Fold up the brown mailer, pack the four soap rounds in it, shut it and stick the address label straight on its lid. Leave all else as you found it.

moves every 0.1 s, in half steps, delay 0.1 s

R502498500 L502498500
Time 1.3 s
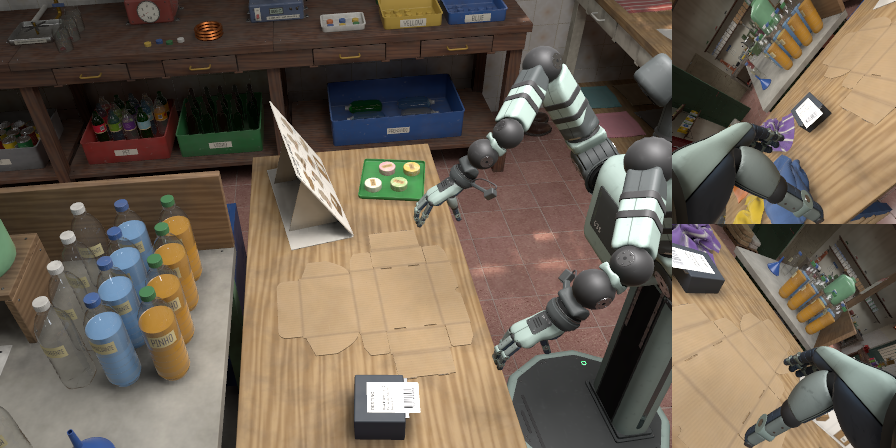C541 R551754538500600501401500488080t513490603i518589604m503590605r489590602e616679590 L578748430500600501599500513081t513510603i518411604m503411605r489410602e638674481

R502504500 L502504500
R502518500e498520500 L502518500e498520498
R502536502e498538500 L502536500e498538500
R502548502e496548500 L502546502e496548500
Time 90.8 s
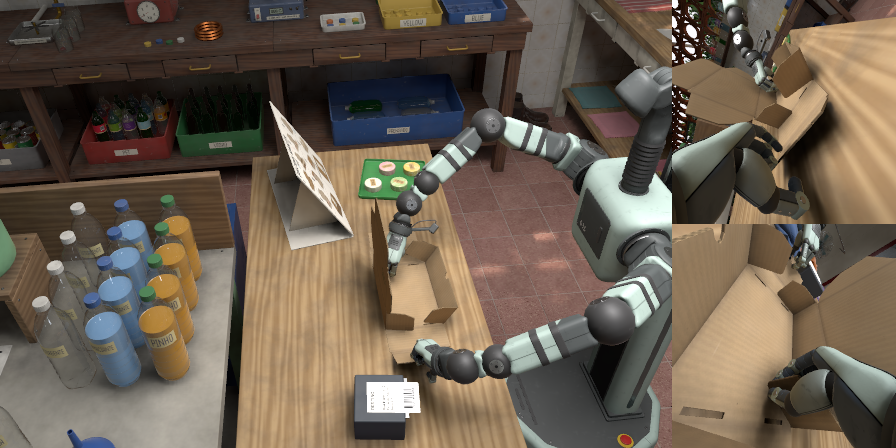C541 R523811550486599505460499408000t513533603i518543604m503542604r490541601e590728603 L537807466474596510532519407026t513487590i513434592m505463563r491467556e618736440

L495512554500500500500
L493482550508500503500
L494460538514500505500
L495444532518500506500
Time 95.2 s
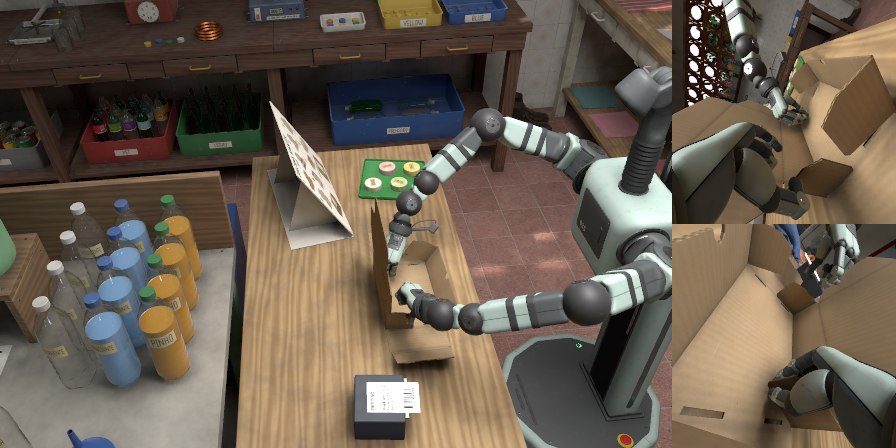C541 R523811550486599505461499408000t513533603i518543604m503542604r490541601e590728603 L529792500462589526515534407026t513487590i513434592m505463563r491467556e610734450

L526480412517486488500
L525498406515488489500
L519522407511492495500
L510544417506496499500
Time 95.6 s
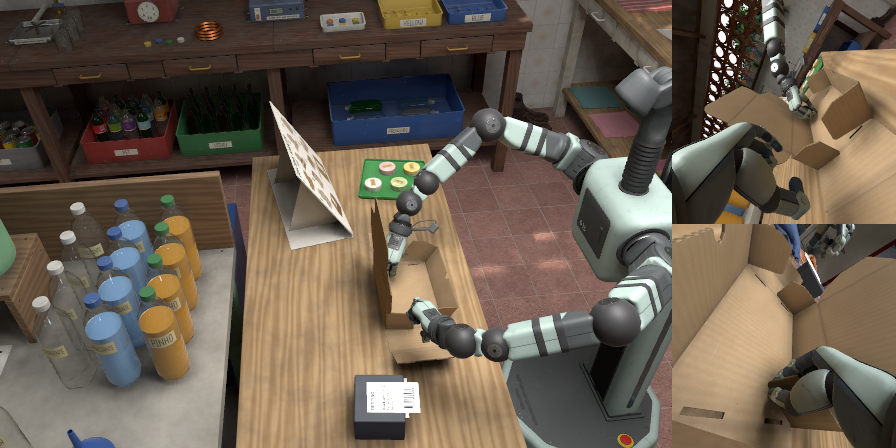C541 R523811550486599505460499408000t513533603i518543604m503542604r490541601e590728603 L535788481466588534527543414026t514487590i513434592m505463563r491467556e620735438

L504558440
L501564468
L499568488500500500500
L498564500
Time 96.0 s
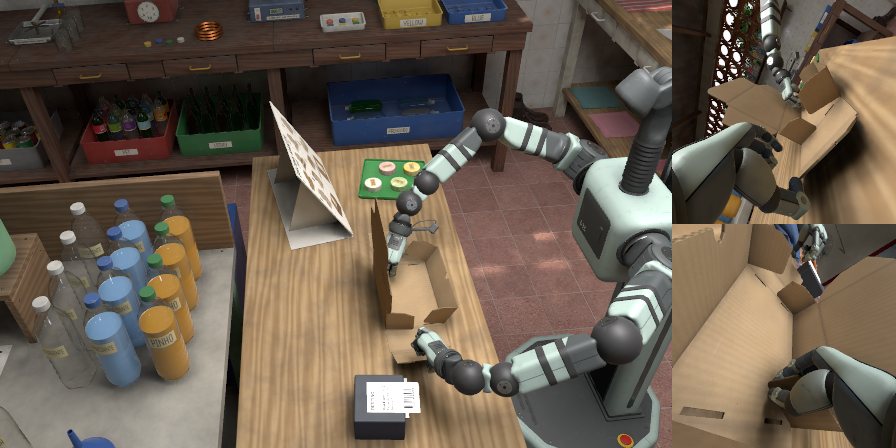C541 R523811550486599505460499408000t513533603i518543604m503542604r490541601e590728603 L536801470466587535528545415026t514487590i513434592m505463563r491467556e622744434

L496540504
hold
hold
hold
L498502502
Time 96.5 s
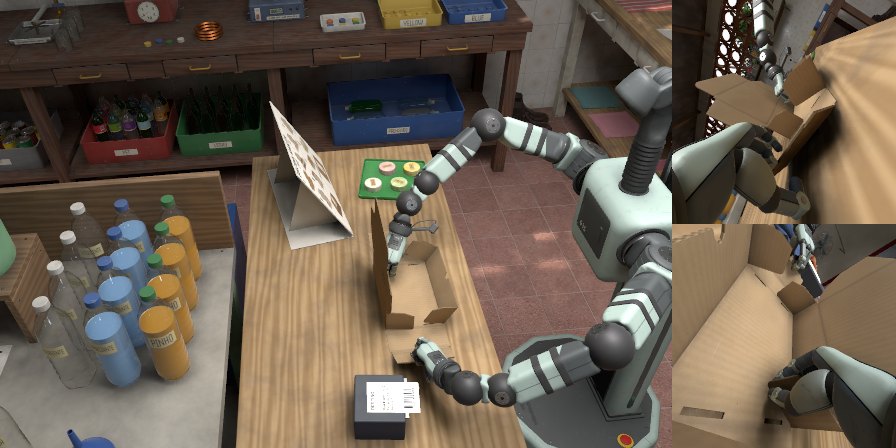C541 R523811550486599505460499408000t513533603i518543604m503542604r490541601e590728603 L536807469466587535528545415026t514487590i513434592m505463563r491467556e620749435

L497502506
L497502528504500498500
L495500550
L495490550504498500500
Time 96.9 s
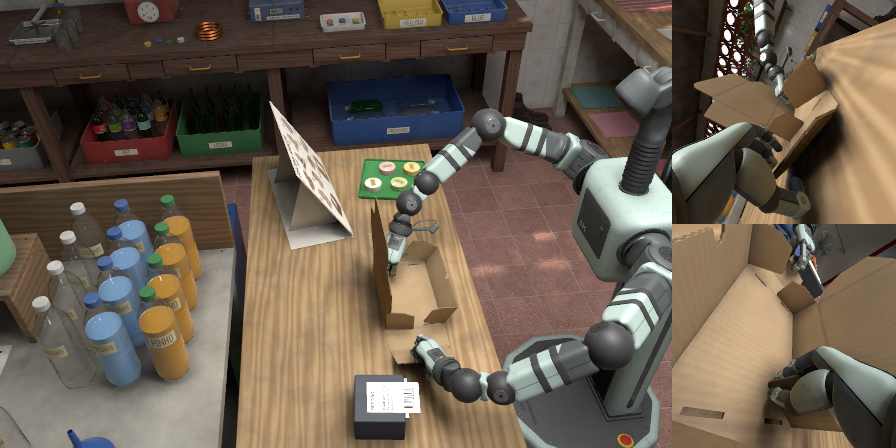C541 R523811550486599505460499408000t513533603i518543604m503542604r490541601e590728603 L536807473466587536528546416026t514487590i513434592m505463563r491467556e620749435

L494476538
L495462530502500500500
L495450532502500500500e508474499
L495448536504500500500t500499500
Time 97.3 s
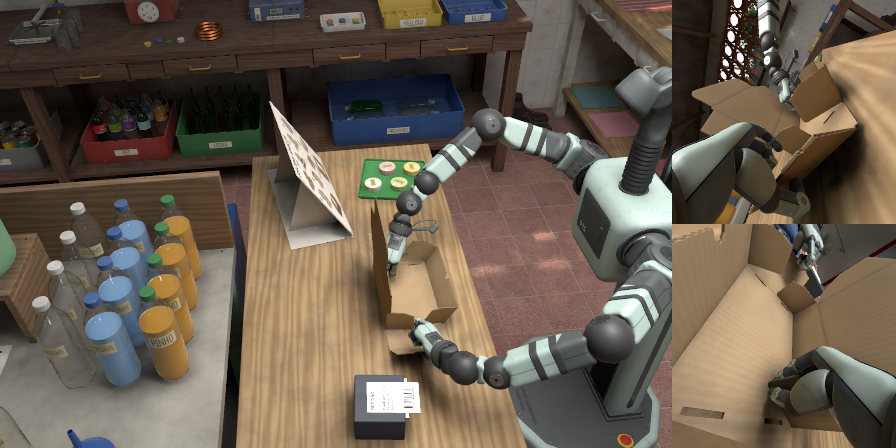C541 R523811550486599505460499408000t513533603i518543604m503542604r490541601e590728603 L535801481465586538529548417026t514488590i513434592m505463563r491467556e619745436

L495456534504500500500
L496474524
hold
hold
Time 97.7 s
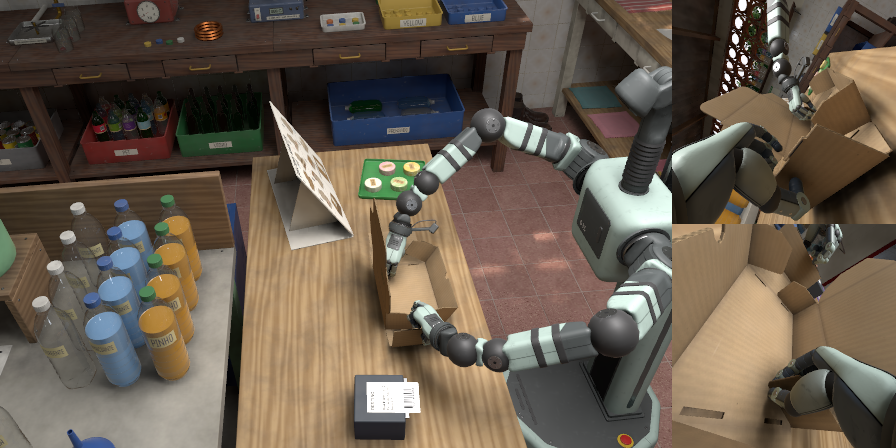C541 R523811550486599505461499408000t513533603i518543604m503542604r490541601e590728603 L535793486465585539528550418026t513488591i513434592m505463563r491467556e620741436

hold
Lt500500501i500499502
Lt501503506i500494508m500499510r500501504
L498502502500500500500t500509512i502486513m499491527r500499520
Lt498516511i503482510m498467539r498477542
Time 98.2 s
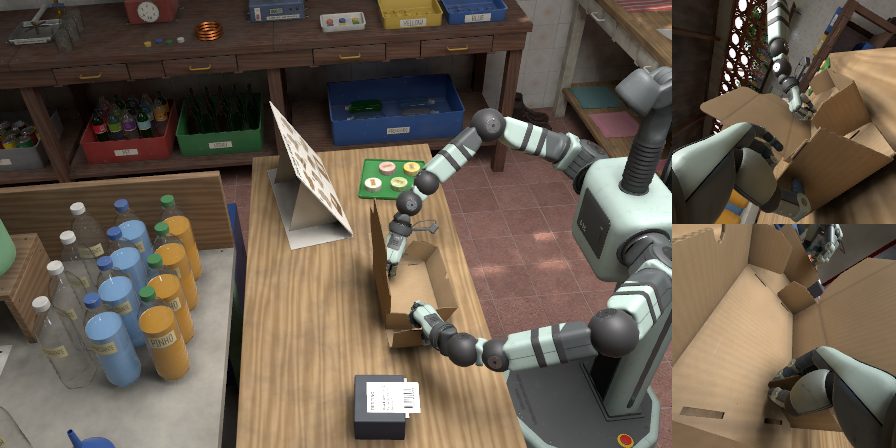C541 R523811550486599505461499408000t513533603i518543604m503542604r490541601e590728603 L535793486465585540528550418032t513491595i513430597m505464569r491468558e620741436

Lt499517506i504487504m499450531r498454542
Lt501512502i503495501m500462515r498446524
Li502496499m500478501r500468506
Lt502502500m500490500r500484498
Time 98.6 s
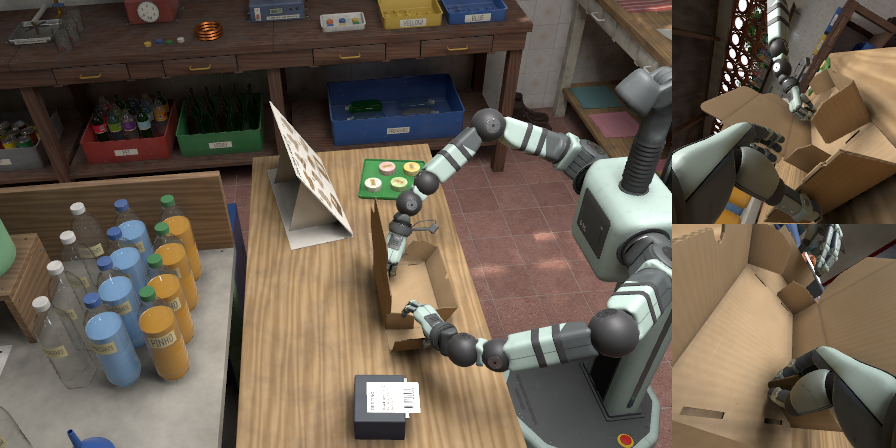C541 R523811550486599505461499408000t513533603i518543604m503542604r490541601e590728603 L535793486465585540528550418081t512510603i517413605m504418606r489421604e620741436

Lt501501500r500493498
L498506500508502501500i500499500
L501514494520502504500t501500500m500499500
L501522490528502505500t501499500
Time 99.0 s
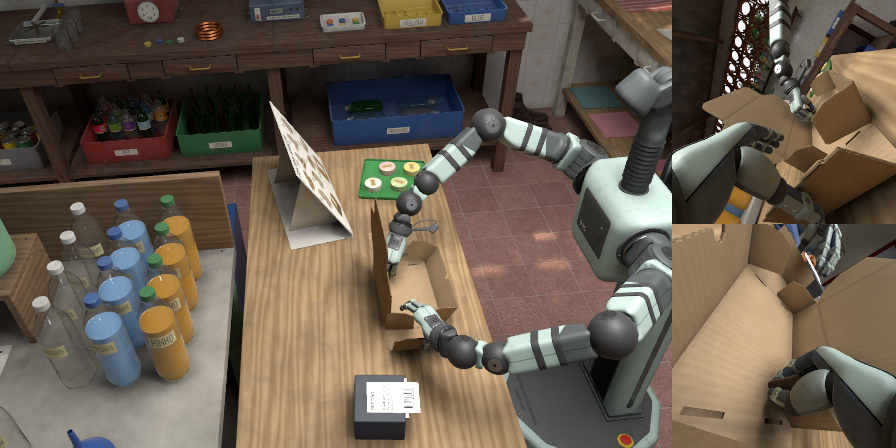C541 R523811550486599505461499408000t513533603i518543604m503542604r490541601e590728603 L535794486465583543527553420081t513512603i518410604m504410606r489411602e620742436

L501524492528502507500
L498524498524502506500t500499500
L498524504522502506500t500499500
L499508510516500505500
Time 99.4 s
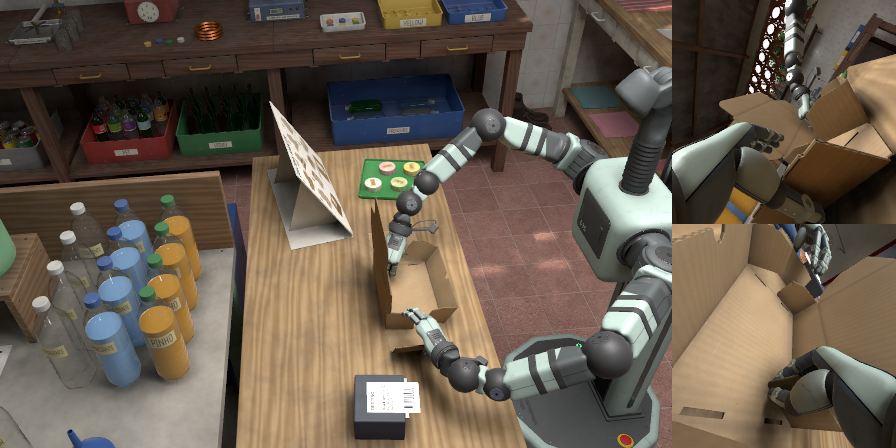C541 R523811550486599505460499408000t513533603i518543604m503542604r490541601e590728603 L535798485462572558523569431081t513511603i517411604m504410605r489410602e620755434

L499480516t500498501
L496458524500500500500
L495452530496500498500t500497501
L495460528
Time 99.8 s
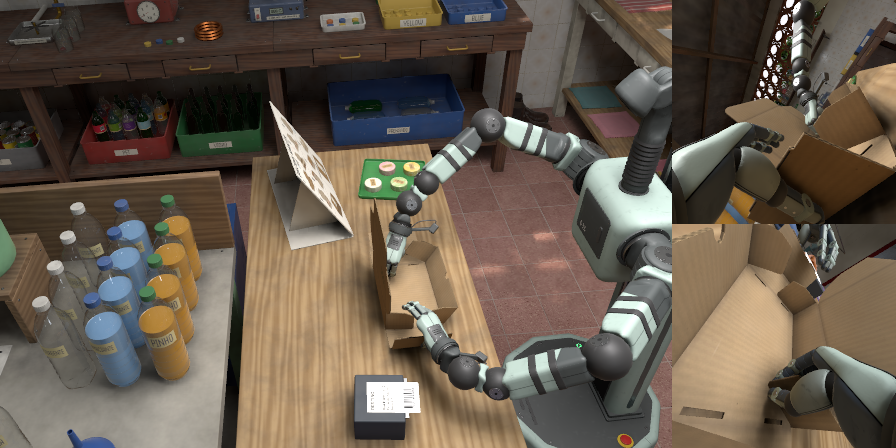C541 R523811550486599505461499408000t513533603i518543604m503542604r490541601e590728603 L535793488461568561522572434081t512512603i517411604m504410605r489410602e620756434

Lt501494501
hold
Lt501495501
Lt501496501
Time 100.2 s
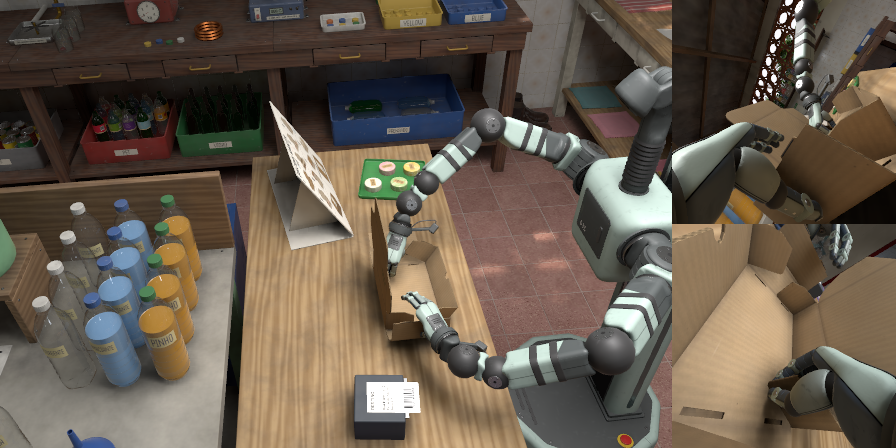C541 R523811550486599505460499408000t513533603i518543604m503542604r490541601e590728603 L535789490461569561522571433081t513509603i517411604m504410605r489410602e620752434

Lt501496501
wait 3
Lt501498500
hold
hold
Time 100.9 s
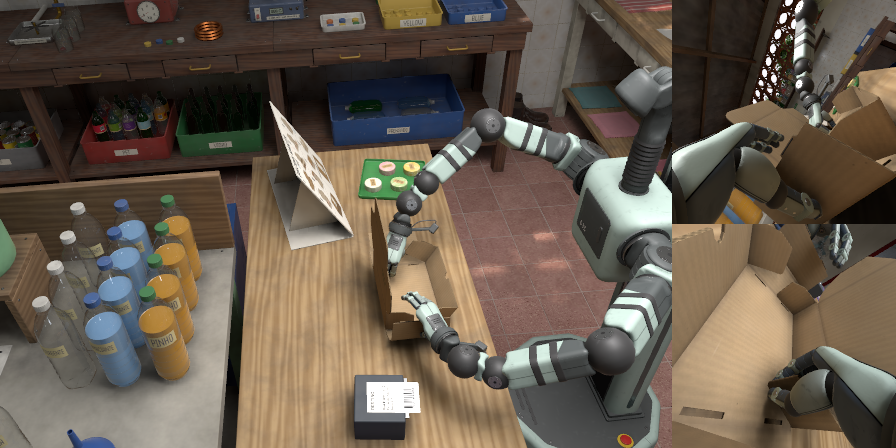C541 R523811550486599505460499408000t513533603i518543604m503542604r490541601e590728603 L535789490461569561522571433081t513508603i517411604m504410605r489410602e620752434

Lt501499500
hold
hold
hold
hold
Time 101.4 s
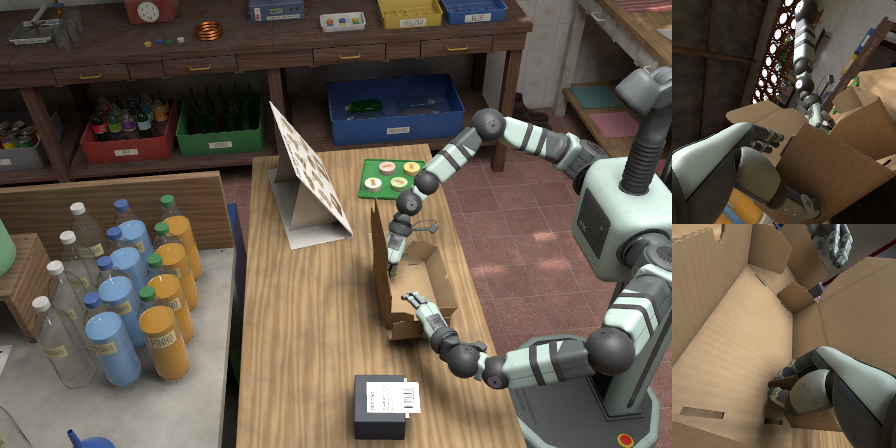C541 R523811550486599505460499408000t513533603i518543604m503542604r490541601e590728603 L535789490461569561522571433081t513508603i517411604m504410605r489410602e620752434

L496484522
L494468542
L493466554498500500500t502498500
L493474556494500497500
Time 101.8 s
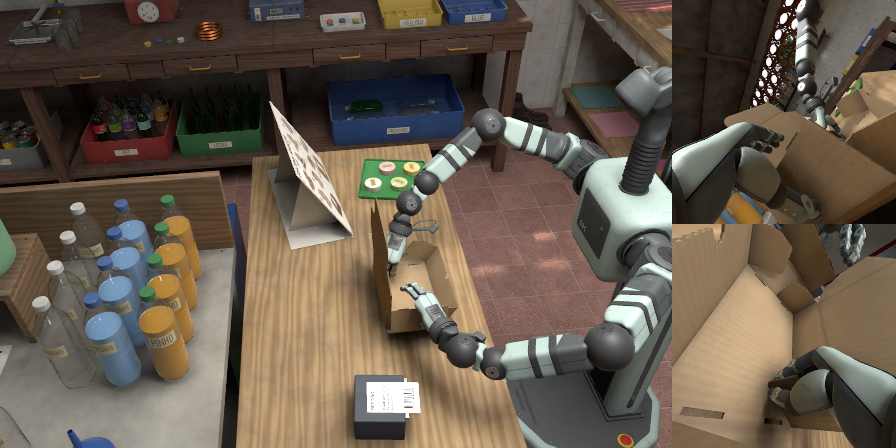C541 R523811550486599505461499408000t513533603i518543604m503542604r490541601e590728603 L535785496461569561522571433081t513508603i517411604m504410605r489410602e620749435

L492484560492500497500
L492492562492500497500
L492502560492500497500e482488520
L493508554492500497500
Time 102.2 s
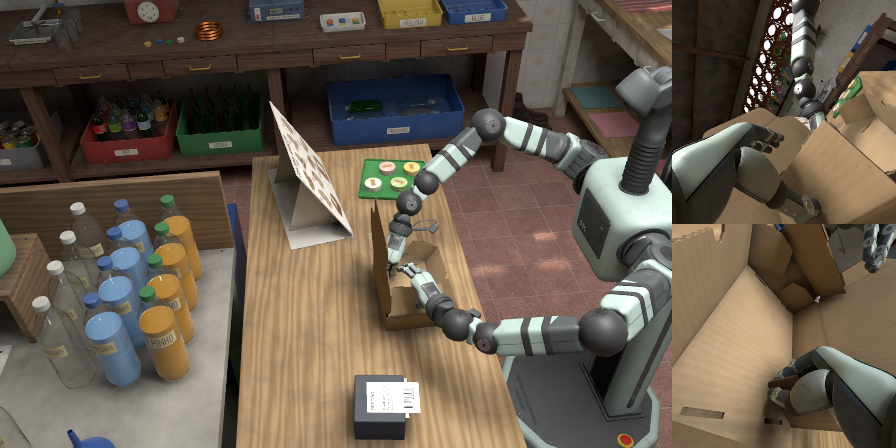C541 R523811550486599505460499408000t513533603i518543604m503542604r490541601e590728603 L534781508462573557523567430081t513507603i517411604m504410605r489410602e617743439

L495508534494500497500
hold
L498506504
hold
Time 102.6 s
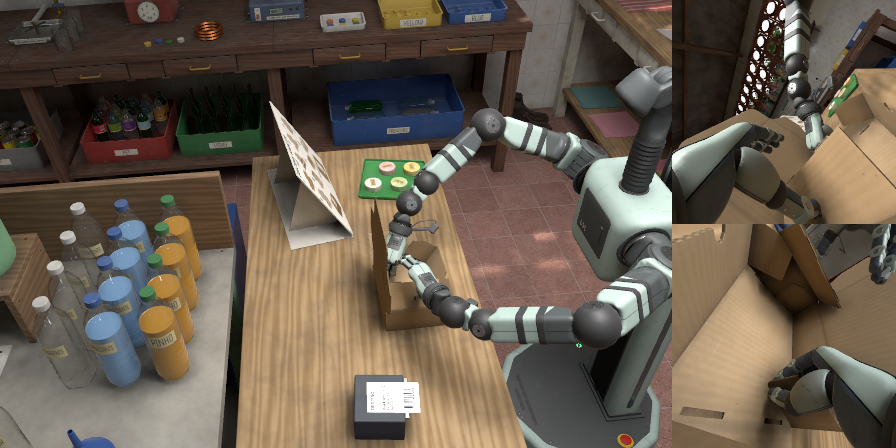C541 R523811550486599505460499408000t513533603i518543604m503542604r490541601e590728603 L533782513463575554524564427081t512507603i517411604m504410605r489410602e614741442

hold
hold
hold
hold
hold
Lt503499501
hold
hold
Lt504499500
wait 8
Lt504499500
hold
hold
Lt505499501
hold
hold
hold
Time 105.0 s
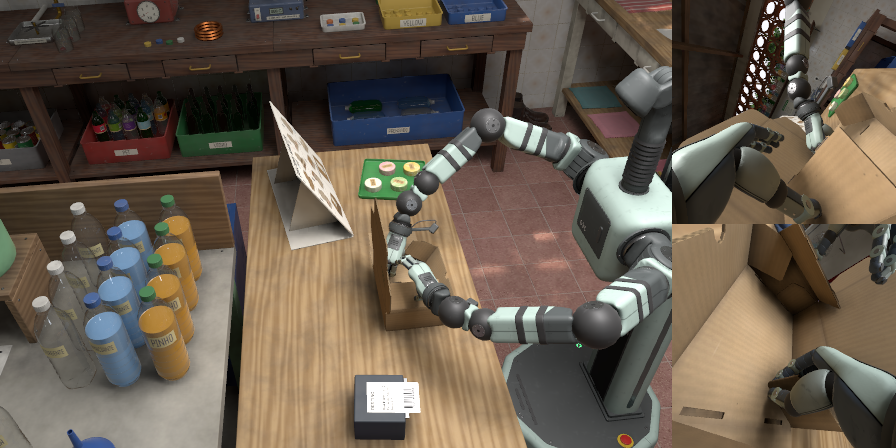C541 R523811550486599505460499408000t513533603i518543604m503542604r490541601e590728603 L533782513463575554524564427081t513508603i517411604m504410605r489410602e614741442

L501502470508500501500
L504498438512500501500t505499500
L504506418514498503500
L504514416514500503500t501500500
